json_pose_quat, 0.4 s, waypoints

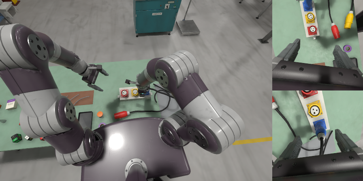R 382 -116 232, 33 -10 -94, 92 -18 34, 94. L 406 125 341, 1 -42 -91, -90 40 -20, 94. Camera 4 -11 911, 48 -8 -88, -16 -99 0
{"right": {"position": [0.382, -0.116, 0.232], "rotation": [0.144, 0.761, 0.625, 0.097], "gripper": 0.094}, "left": {"position": [0.406, 0.125, 0.341], "rotation": [0.108, 0.517, -0.829, 0.185], "gripper": 0.094}}

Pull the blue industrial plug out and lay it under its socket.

{"right": {"position": [0.399, -0.096, 0.201], "rotation": [0.243, 0.753, 0.611, -0.006]}, "left": {"position": [0.408, 0.126, 0.341], "rotation": [0.109, 0.517, -0.829, 0.186]}}
